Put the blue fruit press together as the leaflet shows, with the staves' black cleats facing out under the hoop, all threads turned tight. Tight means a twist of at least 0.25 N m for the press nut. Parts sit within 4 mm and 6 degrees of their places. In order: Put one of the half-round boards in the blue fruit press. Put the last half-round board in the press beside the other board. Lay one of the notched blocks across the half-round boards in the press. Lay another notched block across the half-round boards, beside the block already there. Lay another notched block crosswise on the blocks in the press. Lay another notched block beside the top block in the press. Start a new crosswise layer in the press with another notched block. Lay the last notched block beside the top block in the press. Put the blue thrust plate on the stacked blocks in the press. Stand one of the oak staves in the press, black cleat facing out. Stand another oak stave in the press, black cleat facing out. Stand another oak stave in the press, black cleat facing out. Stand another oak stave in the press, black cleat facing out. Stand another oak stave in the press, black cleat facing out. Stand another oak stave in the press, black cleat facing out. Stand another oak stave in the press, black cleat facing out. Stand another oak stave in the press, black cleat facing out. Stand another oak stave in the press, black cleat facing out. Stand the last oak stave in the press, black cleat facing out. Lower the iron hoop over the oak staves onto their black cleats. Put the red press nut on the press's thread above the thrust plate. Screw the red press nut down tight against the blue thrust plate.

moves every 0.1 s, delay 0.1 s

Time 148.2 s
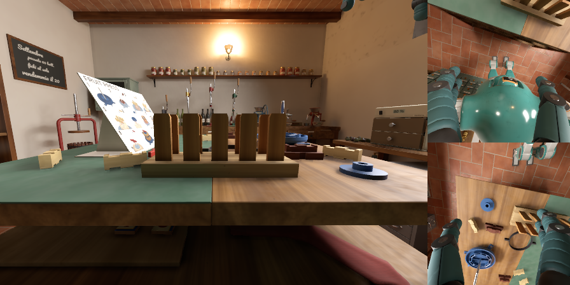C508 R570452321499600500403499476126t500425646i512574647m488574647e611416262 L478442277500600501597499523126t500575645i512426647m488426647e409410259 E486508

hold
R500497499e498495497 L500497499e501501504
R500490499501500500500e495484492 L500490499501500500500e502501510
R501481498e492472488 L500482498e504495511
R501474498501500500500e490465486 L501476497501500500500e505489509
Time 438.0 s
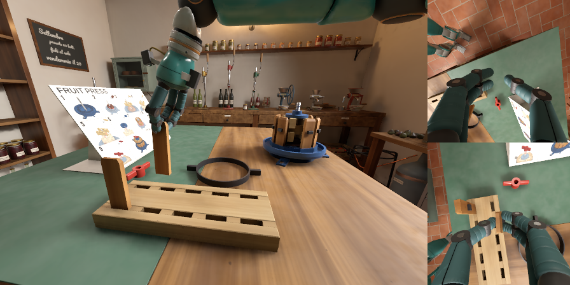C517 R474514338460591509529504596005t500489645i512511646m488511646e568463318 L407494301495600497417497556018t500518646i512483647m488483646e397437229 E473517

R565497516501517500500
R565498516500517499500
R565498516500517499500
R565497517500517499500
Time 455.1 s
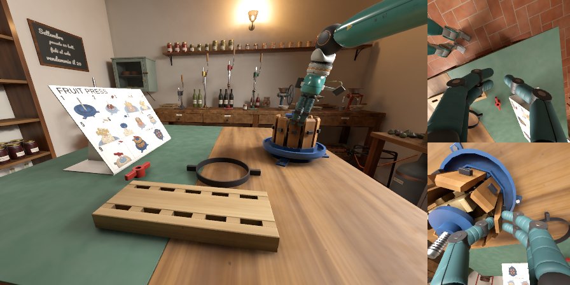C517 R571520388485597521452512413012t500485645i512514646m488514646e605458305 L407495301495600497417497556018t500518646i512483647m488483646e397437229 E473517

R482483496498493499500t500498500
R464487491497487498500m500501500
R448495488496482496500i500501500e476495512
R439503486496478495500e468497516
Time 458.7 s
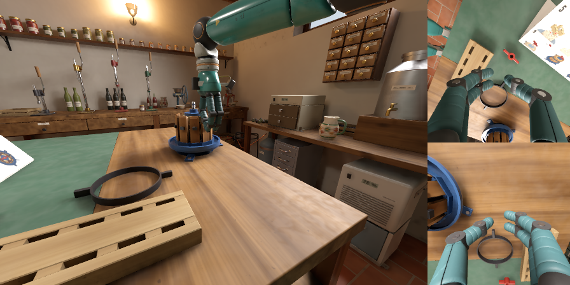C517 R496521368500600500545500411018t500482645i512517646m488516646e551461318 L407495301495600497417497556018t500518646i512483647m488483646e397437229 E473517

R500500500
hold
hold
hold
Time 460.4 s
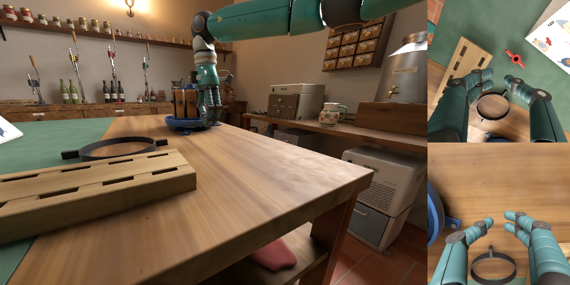C517 R495515370500600500545500411018t500482645i512517646m488516646e559461332 L406488303495600496417498556018t500518646i512483647m488483646e381447237 E473517

L500498500
hold
hold
R490503497t500495500i500504500m500505500 L502506506500502500500t500504500i500496500m500496500e502499504
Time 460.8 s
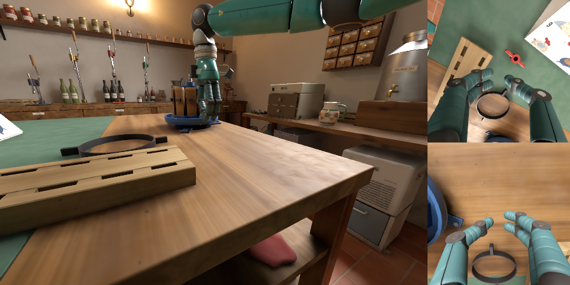C517 R495514370500600500545500411018t500482645i512517646m488516646e559461332 L406487303495600497417498556018t500518646i512483647m488483646e381447237 E473517

R477503494t500490500i500510500m500510500 L504512512500505500500t500510500i500491500m500490500e505498508
R459504490i500509500 L507521523501509499500t500509500i500491500e509504517
R446505488501500500500 L509527532501513498500
R445507487 L511535539501516498500
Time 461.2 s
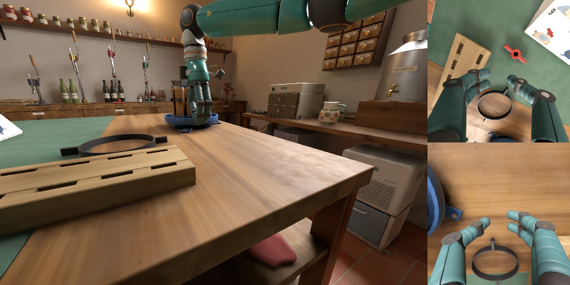C517 R482515367500600500545500411034t500474646i512525647m488525646e544462332 L408494311496600498423498564034t500526646i512475647m488475646e385449244 E473517

R454505488 L513538542501517498500
R468503492 L514536541501517498500
R481502495 L512533538501516499500
R491501498 L510528532501514499500
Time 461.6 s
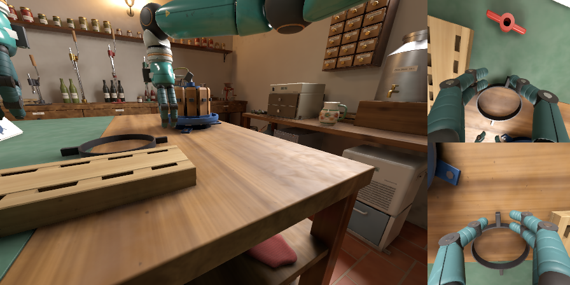C517 R465517363500600500545500411037t500472645i512526647m488526646e532463329 L414507326498600499439500579037t500527646i512474647m488473646e392455255 E473517

R496501499 L508523525501511499500
L505515518501507499500
L503509511501504499500
L501504505
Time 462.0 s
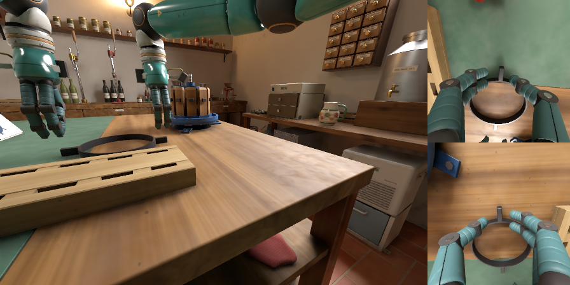C517 R462517362500600500546500411037t500472645i512526647m488526646e529463328 L417517337500600499453500588037t500527646i512474647m488473646e402461264 E473517

L501502502
hold
hold
hold
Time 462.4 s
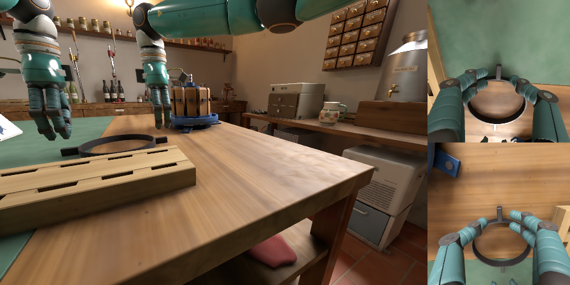C517 R463517362500600500545500411037t500472645i512526647m488526646e529463328 L418518339500600500454500589037t500527646i512474647m488473646e403462265 E473517

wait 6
R500505498t500505500i500495500m500496500 L501504500500501500500t500495500i500505500m500505500
R500510497499500501500 L501509499501501500500
R500515498t500505500i500495500m500496500 L501515499t500495500i500505500
R500517500t500505500i500495500m500496500 L500518500t500495500i500505500m500505500
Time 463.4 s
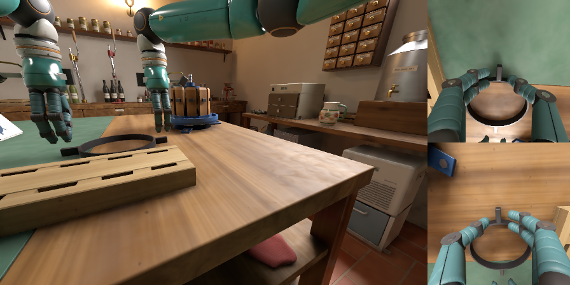C517 R463520361499600499545500411030t500476645i512523647m488523646e530465328 L418521339500600501455499589029t500523646i512477647m488477646e402463265 E473517

R500518500t500505500i500495500m500496500 L500517501t500495500i500505500m500504500
R500515500t500505500i500495500m500496500 L500515500t500495500i500505500m500505500
R500510500t500505500i500495500m500496500 L500510500t500495500i500505500m500505500
R500506500t500505500i500495500m500496500 L500506500t500495500i500505500m500504500
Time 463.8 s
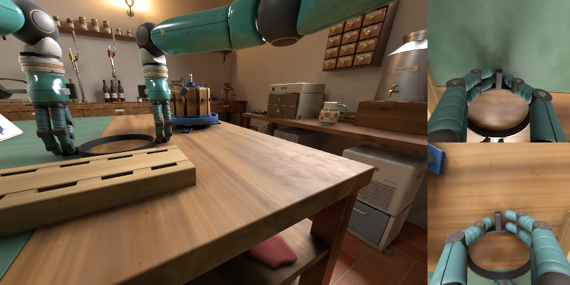C517 R463527361499600499545500411019t500482645i512517647m488519646e530468328 L418528339500600501455499589018t500518646i512483647m488482646e402467265 E473517

R500503500t500505500i500495500m500496500 L500503500t500495500i500505500m500505500
R500502500t500505500i500495500m500496500 L500502500t500495500i500506500m500505500
Rt500499500i500495500m500496500 Lt500500499i500506500m500505500
Rt500499500i500500499m500496501 Lt500501500i500501500m500502500
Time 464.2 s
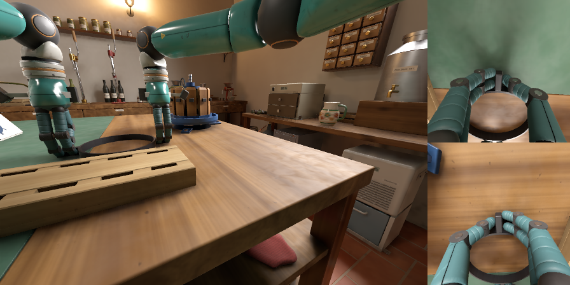C517 R463528361499600499545500411011t500485646i512512647m488514646e530469329 L418529339500600501455499589010t500514646i512488648m488487647e402467265 E473517

Ri500500499m500496500 Lt500492497i500506497m500504498
Rm500495500 L500501500t500483493i500510495m500508496
Rt500501499m500499499 Lt500478490i500514493m500513494
Rt500508497i500495499m500495498 Lt500480490
Rt500515493i500490496m500490495 Lt500481491i500515494
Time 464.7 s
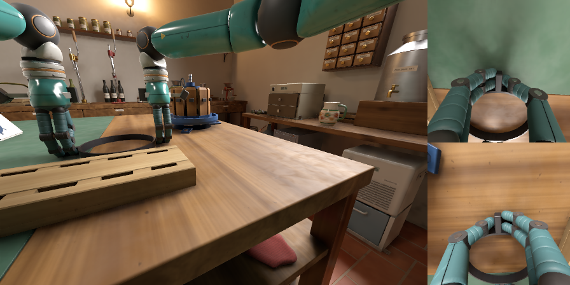C517 R463528361499600499545500411010t500485645i512512646m488512647e530469329 L418529339500600501455499589006t500512645i512488647m488488646e402468265 E473517

R500493499t500520491i500486494m500485494 L500494499t500482491
R500484498 L500484498
R500470493500499501500t500517492m500485494 L501470492
R500461487500498501500 L502460484500498500500
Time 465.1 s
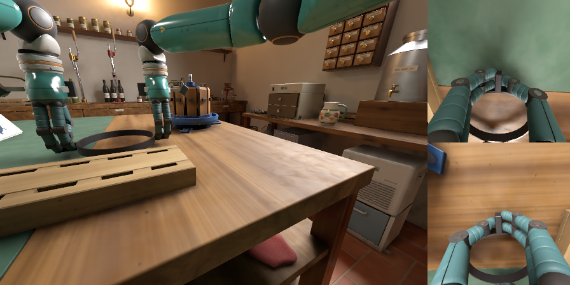C517 R463524361499600499546500411007t500488645i512511646m488511646e530468329 L418525338500600501455499589006t500512645i512488647m488488646e401466264 E473517

R497456482500493500500 L505457472500493500500
R495456480500488499500 L507456462500488500500
R492458476500485499500 L509459454500485499500
R491461474500483500500 L511461452500483499500
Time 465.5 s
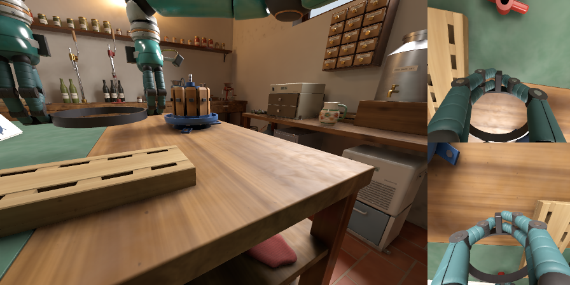C517 R461505353499600500557500418007t500488645i512511646m488511646e532459329 L420506324500600502444498583006t500512645i512488647m488488646e393457256 E473517

R490462473500482500500 L513463450500482499500e481477469
R490462472500483500500 L514462451500483499500e485475470
R489462470500483499500e490473490 L514463452499483499500
R489462469500483499500e489470489 L515463452500483500500
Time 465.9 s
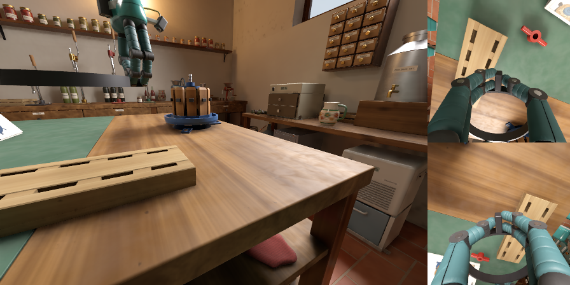C517 R458489341500600500576500435007t500488645i512511646m488511646e529450327 L425490303500600502424498565006t500512645i512488647m488488646e384447242 E473517

R489461468500485500500e491468487 L514462454500485500500
R492466467499488500500 L511466458499488499500
R495466469e497467485 L508466465500493499500
R499479473499498499500e500478489 L505476473
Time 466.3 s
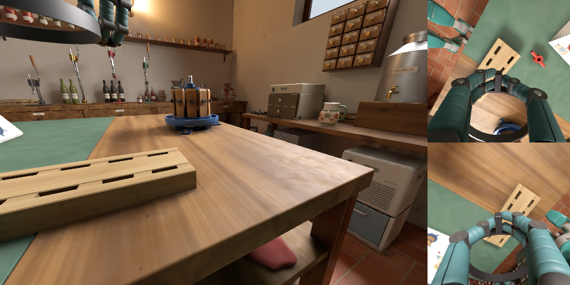C517 R454473327500600501588500452007t500488645i512511646m488511647e526438321 L430476283500600503413498549006t500512645i512488647m488488646e381438229 E473517

R500481480e501485492 L502480482
R500486487e501488494 L502485489
R500496494e501490495 L502494496
R499499498e502492496 L501497500
